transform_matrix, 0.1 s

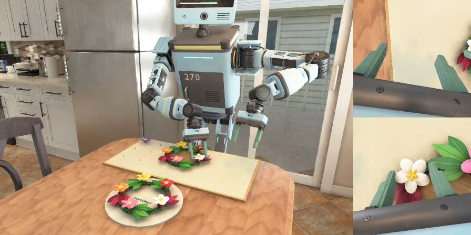R 500 150 785, 42 33 -84, 62 -78 0, 52. L 484 338 878, 48 -13 -87, -26 -97 0, 80. Base. Camera 1418 502 1264, -85 -43 -29, -45 90 -1
right matrix: 0.657 0.625 0.422 0.500 0.528 -0.781 0.334 0.150 0.539 0.003 -0.842 0.785; gripper: 0.052
left matrix: 0.836 -0.258 0.484 0.484 -0.223 -0.966 -0.129 0.338 0.501 0.000 -0.866 0.878; gripper: 0.080
base: 0.000 0.000 0.000

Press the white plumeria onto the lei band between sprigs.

right matrix: 0.667 0.625 0.405 0.500 0.534 -0.781 0.324 0.149 0.519 0.000 -0.855 0.784; gripper: 0.042
left matrix: 0.836 -0.258 0.484 0.485 -0.223 -0.966 -0.129 0.338 0.501 0.000 -0.865 0.879
